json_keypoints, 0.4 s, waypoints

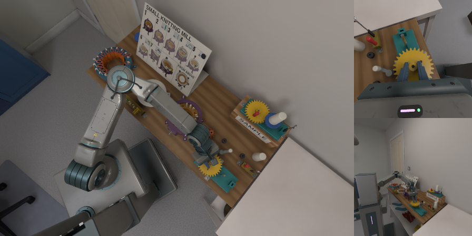R -168 -452 76, -56 -3 -83, -5 100 0, 22. Base. Camera -108 -324 937, 24 -12 -96, -51 -86 -2
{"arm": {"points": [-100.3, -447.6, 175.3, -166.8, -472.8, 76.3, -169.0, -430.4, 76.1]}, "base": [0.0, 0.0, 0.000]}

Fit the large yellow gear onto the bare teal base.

{"arm": {"points": [-99.8, -447.7, 164.6, -166.9, -461.8, 65.7, -168.0, -441.7, 65.6]}, "base": [-0.2, 0.0, 0.000]}
